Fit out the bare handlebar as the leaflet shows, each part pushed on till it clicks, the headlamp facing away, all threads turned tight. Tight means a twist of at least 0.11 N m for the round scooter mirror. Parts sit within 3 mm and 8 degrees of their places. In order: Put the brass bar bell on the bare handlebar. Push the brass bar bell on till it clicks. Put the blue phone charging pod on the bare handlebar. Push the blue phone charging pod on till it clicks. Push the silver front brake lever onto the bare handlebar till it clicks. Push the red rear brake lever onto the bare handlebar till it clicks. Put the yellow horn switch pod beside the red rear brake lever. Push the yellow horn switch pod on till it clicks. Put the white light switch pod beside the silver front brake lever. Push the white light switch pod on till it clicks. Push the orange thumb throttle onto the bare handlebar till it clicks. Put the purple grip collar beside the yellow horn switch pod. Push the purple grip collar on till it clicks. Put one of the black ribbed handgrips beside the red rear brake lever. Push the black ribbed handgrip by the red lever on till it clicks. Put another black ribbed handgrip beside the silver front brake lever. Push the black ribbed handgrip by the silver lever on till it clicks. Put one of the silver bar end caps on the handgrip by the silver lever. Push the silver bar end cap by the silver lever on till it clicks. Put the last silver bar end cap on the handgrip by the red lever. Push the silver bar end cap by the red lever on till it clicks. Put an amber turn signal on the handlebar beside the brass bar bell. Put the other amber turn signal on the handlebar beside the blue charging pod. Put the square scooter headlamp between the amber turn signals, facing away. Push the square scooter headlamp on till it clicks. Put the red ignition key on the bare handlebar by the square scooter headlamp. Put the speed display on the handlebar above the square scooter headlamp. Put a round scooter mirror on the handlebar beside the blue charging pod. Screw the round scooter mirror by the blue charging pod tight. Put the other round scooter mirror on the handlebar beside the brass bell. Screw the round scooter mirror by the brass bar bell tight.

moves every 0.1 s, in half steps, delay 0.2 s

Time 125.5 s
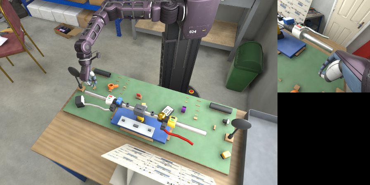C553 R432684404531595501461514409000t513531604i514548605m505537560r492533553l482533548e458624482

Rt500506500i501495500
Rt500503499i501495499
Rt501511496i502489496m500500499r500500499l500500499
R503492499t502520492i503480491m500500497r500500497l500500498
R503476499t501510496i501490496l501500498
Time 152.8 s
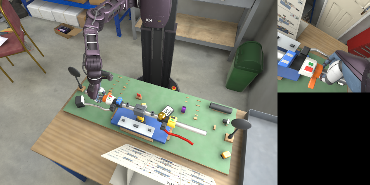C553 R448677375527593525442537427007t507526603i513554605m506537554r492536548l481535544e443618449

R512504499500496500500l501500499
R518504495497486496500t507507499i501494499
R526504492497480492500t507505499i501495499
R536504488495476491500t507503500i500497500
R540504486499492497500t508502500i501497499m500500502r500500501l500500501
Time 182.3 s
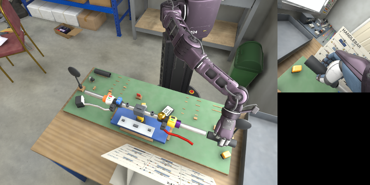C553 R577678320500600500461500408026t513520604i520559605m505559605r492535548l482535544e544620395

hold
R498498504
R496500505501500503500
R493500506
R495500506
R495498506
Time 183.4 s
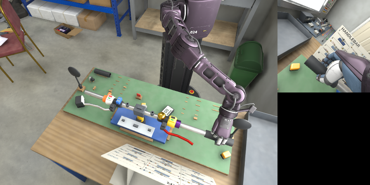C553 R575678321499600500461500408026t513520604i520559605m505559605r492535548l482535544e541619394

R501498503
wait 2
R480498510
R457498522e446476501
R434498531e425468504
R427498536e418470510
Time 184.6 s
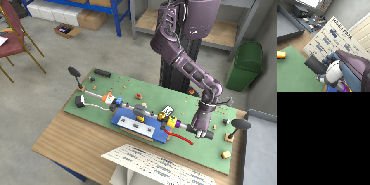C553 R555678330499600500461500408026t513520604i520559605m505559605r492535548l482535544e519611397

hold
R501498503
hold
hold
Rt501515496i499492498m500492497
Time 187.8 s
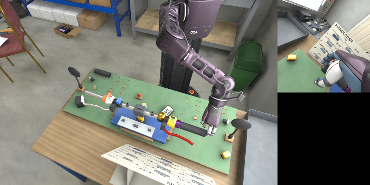C553 R567674333500600499462500408046t513511605i520568606m509570606r492533555l482533550e524609396

R472500509m493495499
Rm492493499
Rm491492499
Rm490491498
R484500501m490490498
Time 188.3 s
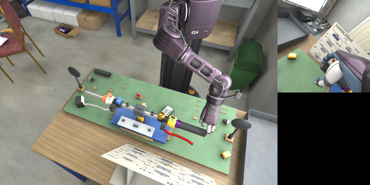C553 R566674334501600500464500407047t513511605i521567606m512573606r492533555l482533550e521609397

R503500493m489489498
R511500492m490488497
R504500495m492489497
hold
Rm496491498
Rm496492498
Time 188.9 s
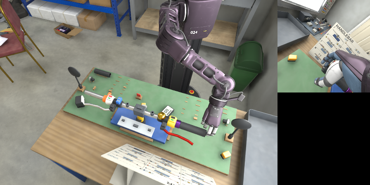C553 R568675331500600500462500407044t513511605i520567606m503567605r492533555l482533550e526610396

R495498506
R500498504m498492499
R506494501m499494499
R512476497
R518456495m500499500e523480502
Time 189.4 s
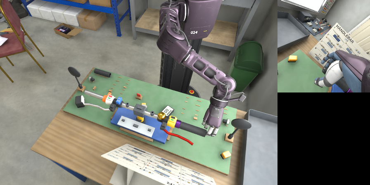C553 R569674331500600500462500408042t513511605i520567606m501563604r492533555l482533550e527610396

R517448497m502505501e518472504
R509450500m503507502
R496452505
R486456507m503503501
R488472507
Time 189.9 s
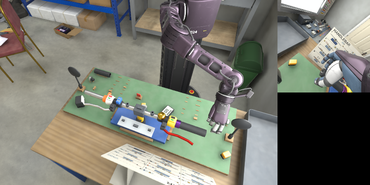C553 R571664330500600500461500408043t513511605i520567606m503566605r492533555l482533550e529605397

hold
hold
hold
hold
B500500499
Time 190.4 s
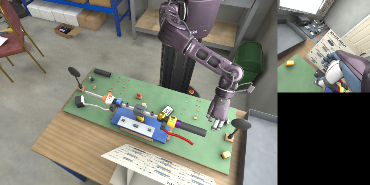C553 R569659331500600500461500408044t513511605i520567606m505567606r492533555l482533550e528603397

B499499492
B497498480
B495497465
B494495450
B492494440
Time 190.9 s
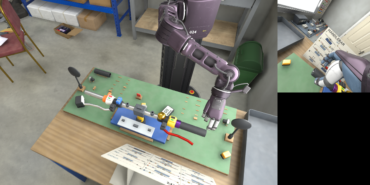C553 R560660332500600500456500410044t513511605i520567606m505567606r492533555l482533550e522603401

B491493432
B490493426
B490493423
R504498502 B490493426
B491494430
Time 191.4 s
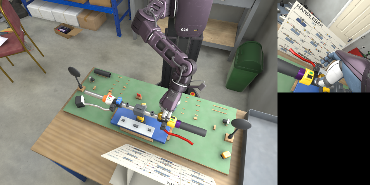C553 R516660345500600500435500424044t513511605i520567606m505567606r492533555l482533550e496603421

B492494438
B493495449
B494496461
B497498475
hold
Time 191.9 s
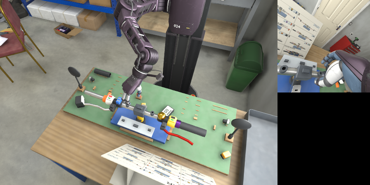C553 R485660363500600500421500438044t513511605i520567606m505567606r492533555l482533550e482603439

hold
hold
hold
hold
R492504521500498500500t500499500i500501500m500501500
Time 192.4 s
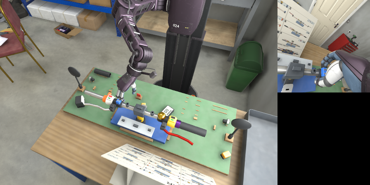C553 R481660365500600500419500441044t513511605i520567606m505567606r492533555l482533550e479603444

R482514538502496501500
R467524564505492504500
R456530583506488505500
R447536599510482507500e430498578
R445538602509480509500e435500582
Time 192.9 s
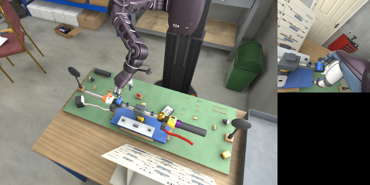C553 R474664377497600502423499436045t513510605i520568606m505568606r492533555l482533550e469603453

R445542607511478510500e438506588
R446544605513476510500e444512591
R446546605512474512500e443536597
R447544603512474512500e446548605
R445544607509476513500e454556616
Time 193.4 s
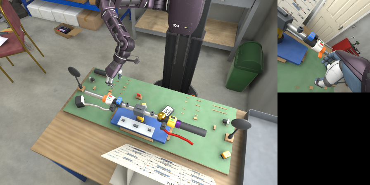C553 R461674400489599509435500424045t513510605i520568606m505568606r492533555l482533550e456604470

R446544605509476513500e464558622
R446544605509478513500e476566626
R444544604507478512500e489564632
R448544597506482512500e500554622
R454542587505486509500
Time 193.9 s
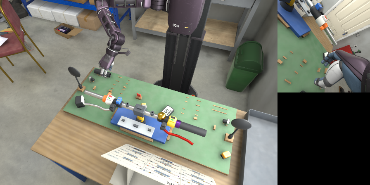C553 R446685427475596513453500412045t513510605i520568606m505568606r492533555l482533550e445618499

R466538563504490506500
R479534539503494504500
R490522517
hold
hold
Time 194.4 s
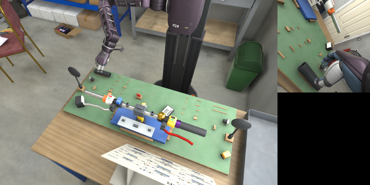C553 R436695444468594513462500407046t513510605i520568606m505568606r492533555l482533550e447627521

hold
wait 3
R502500496
hold
hold
hold
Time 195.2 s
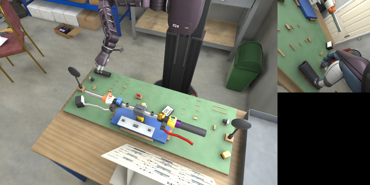C553 R436695443468594513462500407046t513510605i520568606m505568606r492533555l482533550e447627521

R498516508
R496532514
R493542514
R494542508
R496540503
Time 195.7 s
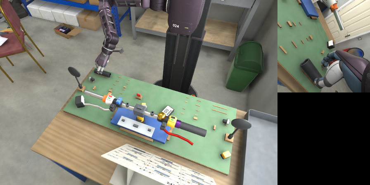C553 R435700445468594513462500407046t513510605i520568606m505568606r492533555l482533550e447628521

R496534500
R498520499
hold
hold
hold
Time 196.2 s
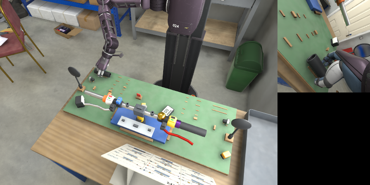C553 R433707446468594513462500407046t513510605i520568606m505568606r492533555l482533550e446629518

R503500499t500505500i500495500m500494500
R500502500500502500500
Ri500495500m500494500
Rt500505500i500494500m500494500
Rt500505500i500494500m500494500
Ri500494500m500494500
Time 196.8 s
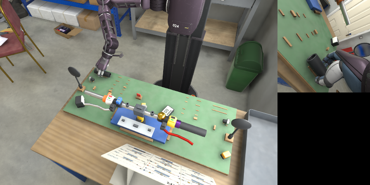C553 R433708446469594513461500408034t513515605i520562606m505561606r492533555l482533550e446629518

Rt500500499i500494500m500499500
Rt500508498i499496499m500496498
Rt501520495i499492497m500492496r500501498l500501499
R503496499t503531490i498488495m500487494r500500497l501500498
R502482496t503531489i498486495m499486494
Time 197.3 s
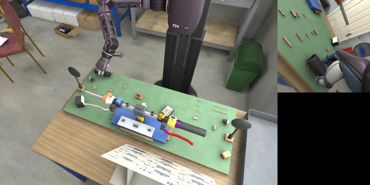C553 R433708446469594513461500408028t513516604i520557606m505557605r492533555l482533550e446629518

R498466490r500500498l501500498
R492454474r500500498l500500498
R484452455r500500498l500500498
R475454426r500500498l500500498
R469460406
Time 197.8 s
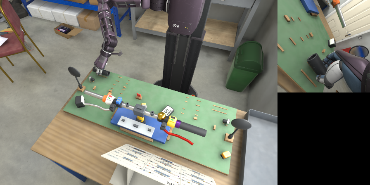C553 R432701443469594513461500408026t513519604i519558605m504557605r492534551l483533547e446628518

R471466389r500501498l500501498
R473474388
R473476392
R467474401
R459464410r499501499l500501499
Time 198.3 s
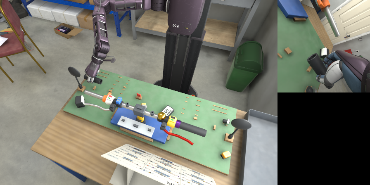C553 R425693418469594513461500408026t513519604i519558605m504557605r492534548l482534544e445625499

R450452419
R448446431
R454446443
R473458459
R493472472
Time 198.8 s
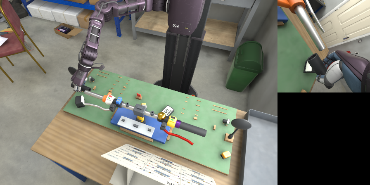C553 R412682396469594513461500408026t513519604i519558605m504557605r491535547l482535543e451622474

R502486487
Rt501529490r500501499
hold
hold
hold
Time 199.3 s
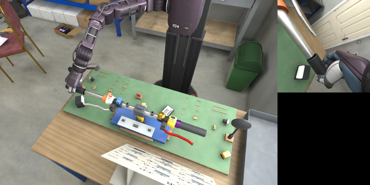C553 R411678392469594513461500408026t512519604i519557605m504557605r491536547l482535543e453622470

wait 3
R505496504
hold
R504498502
hold
hold
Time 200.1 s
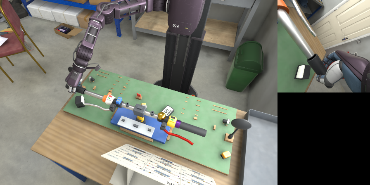C553 R411678392469594513461500408026t512519604i519557605m504557605r491536547l482535543e452622471

R504498500
R507498499
R510498498
R510498498
R510498498
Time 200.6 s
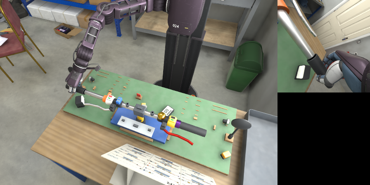C553 R411678392469594513461500408026t512519604i519557605m504557605r491536547l482535543e453622471

R510498498
R512498497
R512498497e502494496
Re502492496
hold
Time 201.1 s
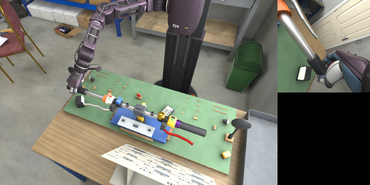C553 R413678391469594513461500408026t512519604i519557605m504557605r491536547l482535543e453622470

hold
hold
hold
R524498491
R546498482
R568496473
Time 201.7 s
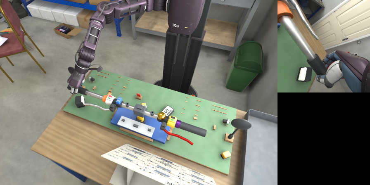C553 R414678391469594513461500408026t512519604i519557605m504557605r491536547l482535543e453621470

R576496470
R579498469
R573498472
R557498478t504530489e514492480
R540498486e511492481
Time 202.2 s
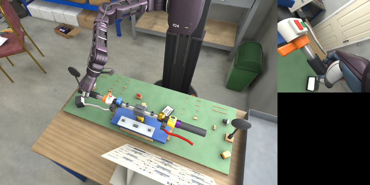C553 R432678383469594513461500408026t512519604i519557605m504557605r491536547l482535543e456619464

R523498493
hold
hold
R506498501500498500500
hold
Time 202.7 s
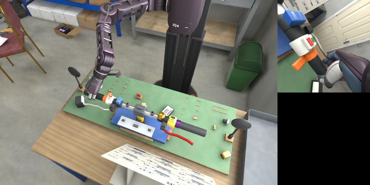C553 R437678381469594513461500408026t512519604i519557605m504557605r491536547l482535543e458618462

hold
R504498500t501516496i500492498m500493498
Rt499500500i500499500m500499500
Rt500498500i500502500m500502500
Rt500496500i500504500m500504500
Rt501491500i500510500m500510500r500500501l500500501
Rt501492500i500510500m501509500r500498505l501498502
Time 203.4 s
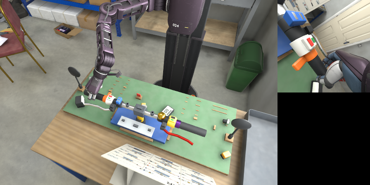C553 R437678381468594513462500408031t511516604i519559605m504559605r491536547l482535543e458618462

Rt501496500i500505500m501505500r500499504l500498504
Rt501500500i501501500r500498504l500499503
R501498503t500502500r500500504l500500502
R498498504r500500504l500500501
R490498506t500501500l500500501
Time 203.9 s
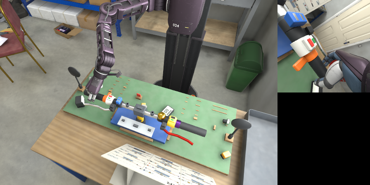C553 R438678381469594513462500408046t513510604i520568605m505568605r492534552l482533547e458618462

R477498511l500500501
R459498521l501500501
R442498528l501500501
R437498530l500500501
R441498527l500500502
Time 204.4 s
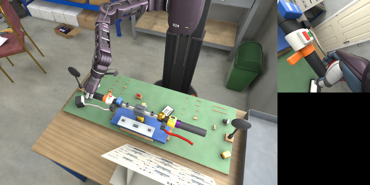C553 R433678383468594513462500408045t512511604i520568605m505568605r492534555l482533548e456619464

R462490529
R491474533
R511468534e485476537
R519480529500502500500e490478531
R521494517
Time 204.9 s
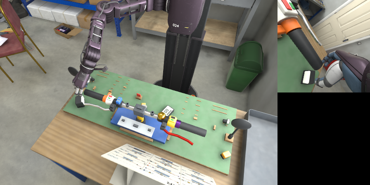C553 R421675391468594513462500408045t512511604i520568605m505568605r492534555l482533550e452618473

R520500505
R520500494
R527498489
R537498487
R543498483i502499500
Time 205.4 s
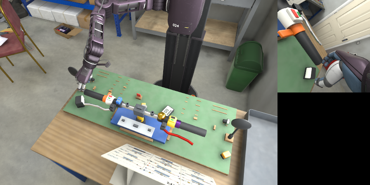C553 R424674394469594513461500408045t512511604i519568605m505568605r492534555l482533550e451616475

R544498481
R542498482i506496500
Ri508495500
Ri509493500
Ri509492500
